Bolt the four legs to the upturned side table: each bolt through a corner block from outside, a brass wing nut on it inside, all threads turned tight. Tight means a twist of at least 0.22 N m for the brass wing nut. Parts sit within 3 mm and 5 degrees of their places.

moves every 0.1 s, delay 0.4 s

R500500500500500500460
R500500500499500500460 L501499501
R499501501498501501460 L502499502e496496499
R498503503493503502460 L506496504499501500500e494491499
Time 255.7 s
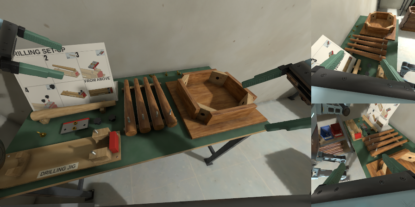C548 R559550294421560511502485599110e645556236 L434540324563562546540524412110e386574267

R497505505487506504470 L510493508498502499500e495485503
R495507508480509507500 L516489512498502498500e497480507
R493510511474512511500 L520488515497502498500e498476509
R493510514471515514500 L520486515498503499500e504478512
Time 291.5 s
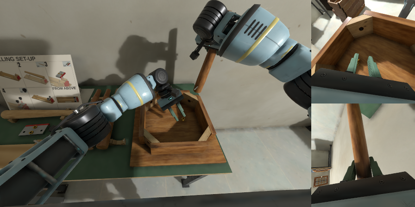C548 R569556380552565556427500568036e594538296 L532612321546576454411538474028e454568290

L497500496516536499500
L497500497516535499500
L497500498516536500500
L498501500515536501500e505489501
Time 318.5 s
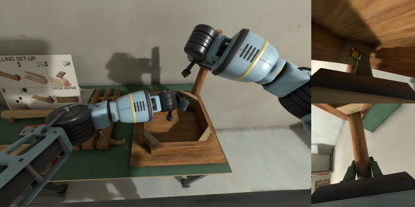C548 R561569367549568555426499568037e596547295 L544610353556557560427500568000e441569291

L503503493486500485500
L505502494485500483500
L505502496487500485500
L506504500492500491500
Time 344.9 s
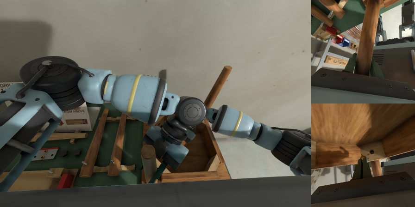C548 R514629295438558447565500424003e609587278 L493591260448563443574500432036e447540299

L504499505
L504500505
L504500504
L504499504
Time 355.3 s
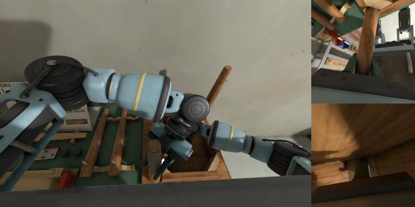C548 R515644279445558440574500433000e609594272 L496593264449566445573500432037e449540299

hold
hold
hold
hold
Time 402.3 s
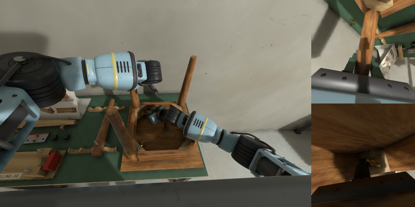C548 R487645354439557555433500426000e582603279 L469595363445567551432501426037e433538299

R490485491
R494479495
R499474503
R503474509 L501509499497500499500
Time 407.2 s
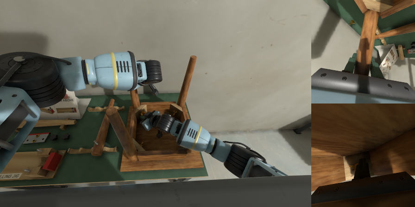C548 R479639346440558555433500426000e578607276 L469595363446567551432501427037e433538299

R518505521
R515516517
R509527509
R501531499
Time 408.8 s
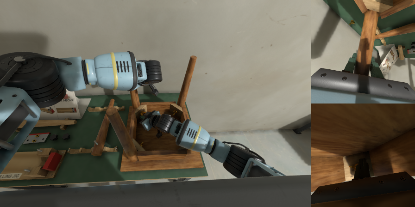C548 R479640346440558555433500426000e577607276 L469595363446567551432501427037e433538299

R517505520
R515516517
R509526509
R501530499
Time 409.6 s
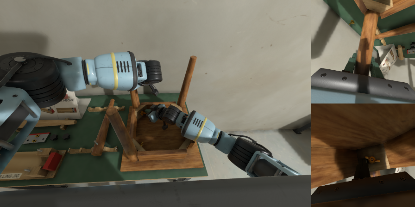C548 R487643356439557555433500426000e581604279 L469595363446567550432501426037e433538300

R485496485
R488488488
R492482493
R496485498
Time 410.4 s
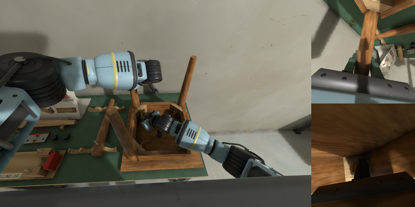C548 R479642346440558555433500426000e577608275 L469595363446568550433501426037e433538299

R501475506
R503476504
R507491498
R507498495
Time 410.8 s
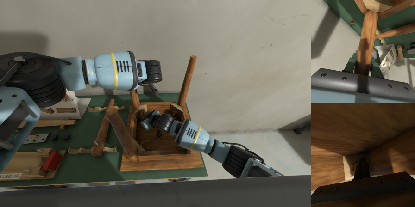C548 R479641346440559555433500426000e577608275 L469595363446568550433500426037e433538299

R506498495501500499525
R507500499508500493500
R508501503515500486500
R507502505516500484500
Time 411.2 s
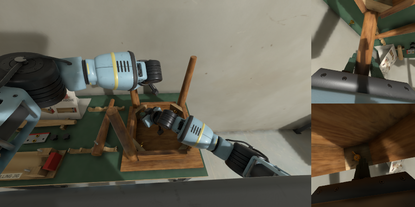C548 R481634346439557555433500426000e580606276 L469595363446568550433501426037e433538300

R505502506514500486500
R501505507509500492500e495500503
R496506509
R495506509
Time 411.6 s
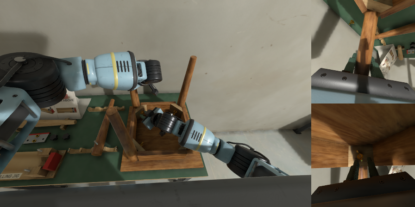C548 R484634347449556565435524428025e580608275 L469595363446568550433501426037e433538300

R495505507499500500475
R498504504
R500501501500500500500
R501501501
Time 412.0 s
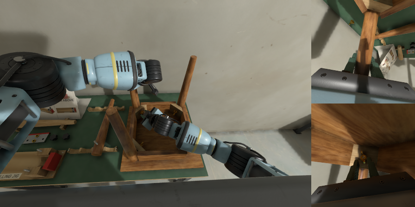C548 R483636350453554569437535430025e577607276 L469595363446568550433501426037e433538299

R501501501499500501500
R501501502495500505500
R502500502490500509500
R502501502488500511500
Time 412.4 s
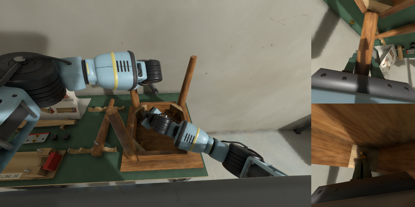C548 R482637350453555569437534430003e576607276 L469595363446568550433501426037e433538299

R502501502487500511500
R502501502487500511500
R502501502488501510500
R502501502492501507500
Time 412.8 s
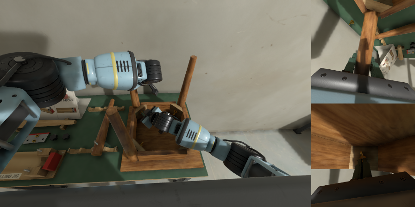C548 R482636350446557562434518427003e578606277 L469595363446568550433501426037e433538300

R502501502
hold
hold
R502501503493501506500
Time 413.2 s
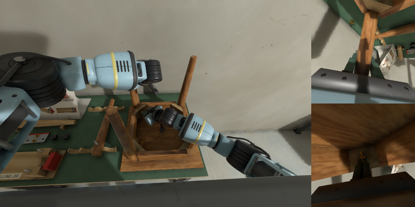C548 R483636351438558554433498426003e580604279 L469595363446568550433501426037e433538300

R503501503487501511500
R503501503490501508500
hold
hold
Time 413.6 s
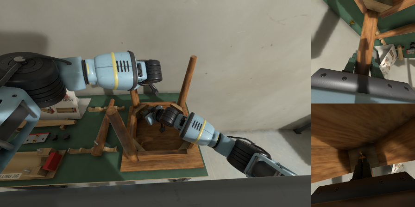C548 R483636351436558551433493426004e581604279 L469595363446568550433501426037e433538300

R504501503499501500516 L501503499
L501500499499501500527
R503499500 L502498499499501500500
R502498498
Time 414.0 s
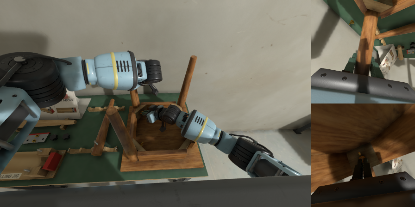C548 R483636351432557547434482427004e582602280 L469595363446568550433501426037e433538300

R502498497 L501499498
R503497497 L501499498
R504496497 L503496497
R505495496501499501500 L506492495
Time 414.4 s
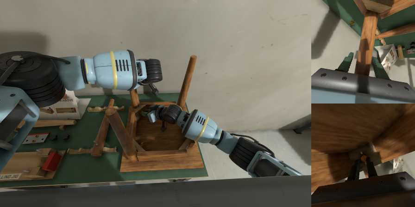C548 R484636351433557547434482427020e583602279 L469594363446568550432500426064e432538299

R505493493502498502500 L512485490500500499500
R506491489503497504500 L516476486499500498500
R502489484505493507500 L519466485499500496500e506480498
R497489481506489509532 L520459486499499495500e507478497
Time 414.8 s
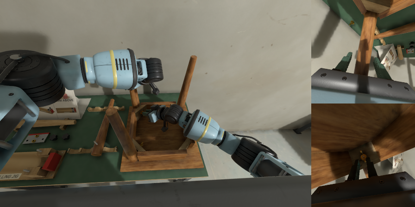C548 R486634349432557547434482427020e585602279 L471592361446568550432500427064e433537299

R492489479502486510500 L518455490498499494500e506470494
R490490479497486508500 L513457495498500493500e505468493
R490487481489488503500 L509458500498500493500e501473492
R489484480481490498500e498475521 L506462502498500494500e502481494
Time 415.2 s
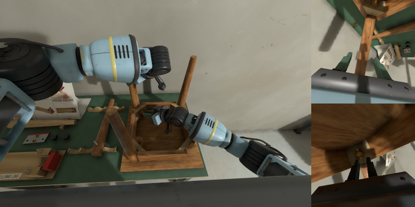C548 R486630343423547543444481419020e592601277 L478578355450571549433503426064e435529298

R488484476475494493500e493478521 L502469505499500495500e502487496
R489484474474498490500e490480520 L501475506499499496500e502490496
R491487475478502489500 L500483506500498497500
R493491480484505489500 L500490504
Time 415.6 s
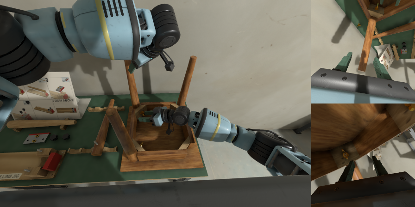C548 R482624334414547521460465415052e595591284 L483560355457577546433507426064e436518295

R495495485491505492500 L500495503500499499500
R497498491496503495500
R499500496498501498500 L500500501
hold
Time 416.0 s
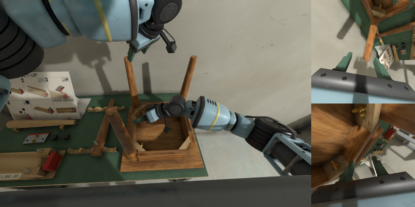C548 R478618324423564505451447431052e591584291 L483551357459579545435510425064e438514294

R500500500500500500500
hold
hold
hold
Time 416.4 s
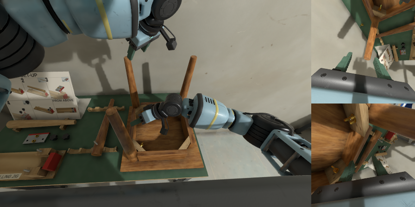C548 R477617322426567505447446435052e590583292 L483551357460580545435510424064e438514294

hold
R500500499
R499500499
hold
R500500500
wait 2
B502502503
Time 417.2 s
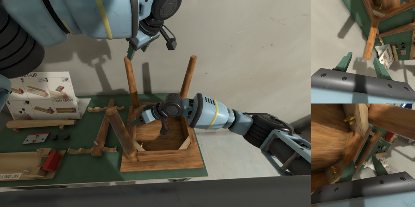C548 R477617321426567505447446435052e590583292 L483551357460580545435510424064e438514294

B506508513
B513516526
B519523538
B523529546
B524532550
B524531549
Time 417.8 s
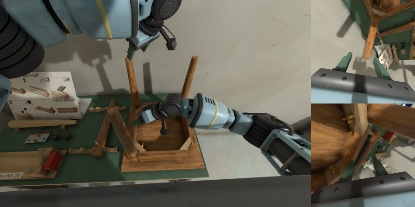C548 R477617322426567505447446435052e586583295 L483550357459579545435510424064e435514295

B522527545
B518522537
B512515525
B505507511
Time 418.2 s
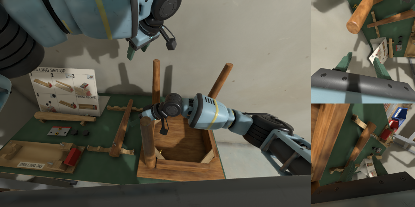C549 R477617321426567505447446435052e586583294 L483551357460580545435510424064e435514294

hold
hold
hold
hold
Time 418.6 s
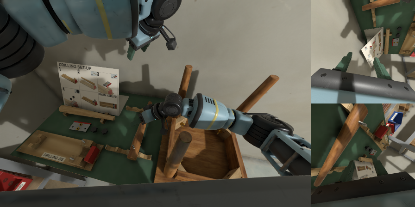C549 R477617321426568505447446435052e590582291 L483551357460580545435510424064e439514293

hold
hold
hold
hold
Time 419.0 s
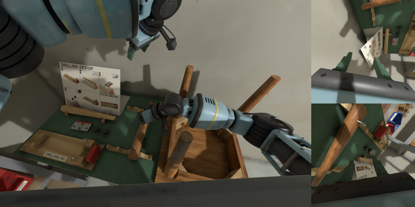C548 R477617321426567505447446435052e589583292 L483551357459580545435510424064e438514294

hold
R499500498499500499500
R498500495496500498500
R496500490491501493500
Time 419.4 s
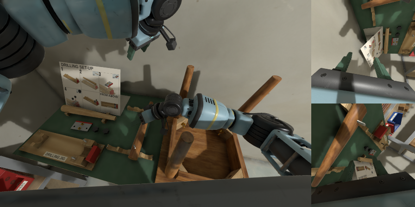C548 R477617321426567505447446435052e590583292 L483551357459580545435510424064e438514294

R494500487486502488500
R492500486483506481500
R492503489482511475500
R494505498485516473500
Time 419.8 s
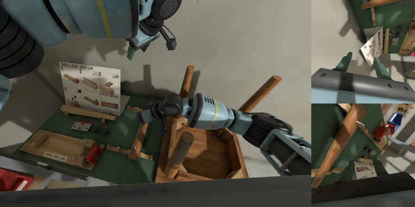C548 R476617320428569502445445437052e587582293 L483551357459580545435510424064e438514294

R497508507490521471500
R502512518498524472500e456475509
R507516526505526473500e460477505
R513519534513526478500
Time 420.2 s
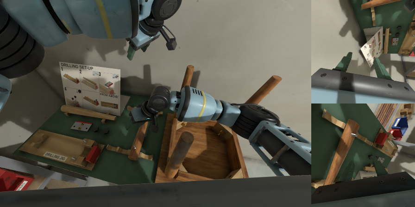C548 R473618315452587490422452459052e571574300 L483551357459580545435510424064e438514294

R518522538519524482500
R521523538523520488500
R521521534523514493500
R517515523518508498500
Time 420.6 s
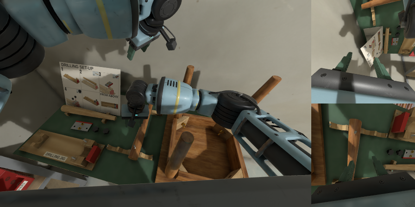C548 R475624324488599501401488494052e554565303 L483551357459580545435510424064e438514294

R511509513511504500500
R506505507506501500500
R503503504503500500500
R501502502502500500500
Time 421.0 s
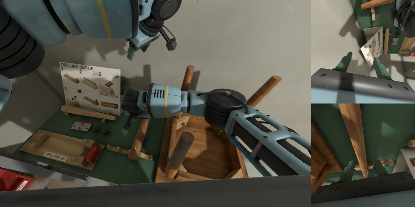C548 R484633339509594533402502519052e553566302 L483551357460580545435510424064e438514294

hold
hold
R500500500
hold
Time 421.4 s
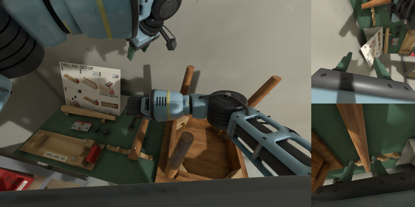C548 R486634342509591541402500522052e554567302 L483551357460580545435510424064e438514294

hold
R501505503e498499501
R501511507
R501519511500501500500
R501525513
R502526513
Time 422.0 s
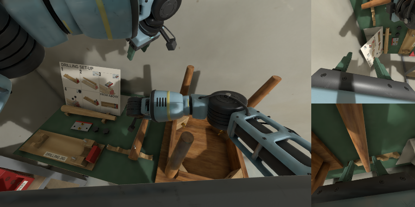C548 R486635343509591541402500522052e554567302 L483551357460580545435510424064e438514294

R502524511
R501516508
R501509505
R501504502
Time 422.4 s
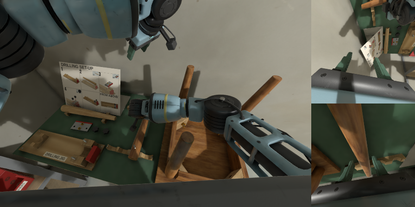C548 R487645348510591541403500522052e550572300 L483551357460580545435510424064e438514294

hold
R500500500
R500500500500500500480
hold
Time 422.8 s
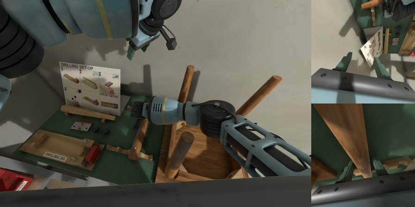C548 R487650350510591541403500522052e549574298 L483551357460580545435510424064e438514294

hold
hold
hold
R501500500500500500495
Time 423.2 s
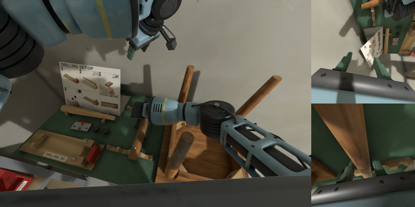C548 R487650350509591541403500522037e549574298 L483551357460580545435510424064e438514294

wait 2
R500495499 L500500500500500500464
R500488497e504491504
R498477493e507485506
R498467490e509482507
R496460486e509480508
R496458483e508479507
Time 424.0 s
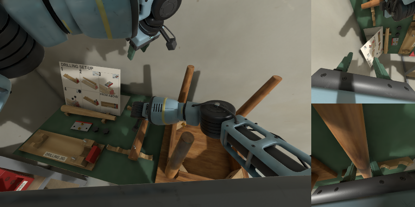C548 R487648349510591541403500522037e549573299 L483551357460580545435510424046e438514294

R496457480e507479506
R495457478e504479505
R494461475e501481504
R493461473e499482503
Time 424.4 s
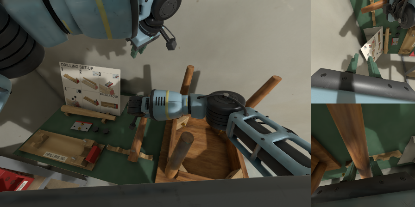C548 R486632344509591541402500522037e553565302 L483551357460580545435510424028e438514294

R493462470e497483502
R493464468e495484502
R492466467e492485501
R492468466e489483500
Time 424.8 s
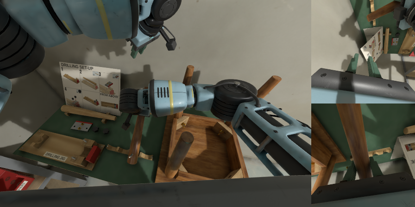C548 R484614333509590542402500522037e555556304 L483551357460580545435510424028e438514294

R490468465e487469499 L500499500500499499500
R489470466499501501500e484460497 L500501500499499497500
R486473472499501503500e486468496 L501501500497497490500
R484476479500501505490e487482496 L500503501495494483500
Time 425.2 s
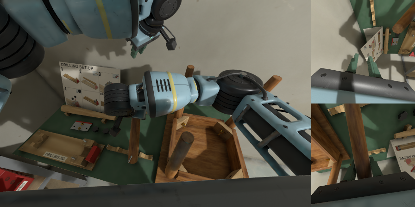C548 R480599318509590542402500522037e552549305 L483551357460580545435510424028e438514294

R481478486500502507500 L497506504493493475500
R480479493499502508500 L493508507492494469500
R481478498499502508500 L485510511493496465500
R484478500500502507500 L478513516496499464500
